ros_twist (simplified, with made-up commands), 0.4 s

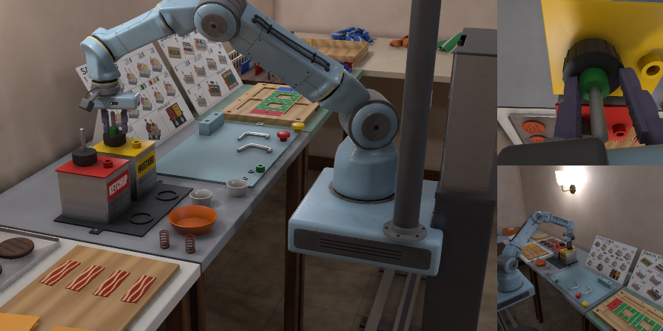R 672 109 161, 0 1 -100, -97 -26 0, 33. Base. Camera -178 1432 688, 32 -87 -38, -94 -34 -1

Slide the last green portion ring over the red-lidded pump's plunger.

twist: {linear: {x: 0.022, y: -0.040, z: 0.040}, angular: {x: 0.01, y: 0.00, z: -0.01}}
gripper: {position: 0.033}
cmd_vel: {linear: {x: 0.000, y: 0.000}, angular: {z: 0.000}}
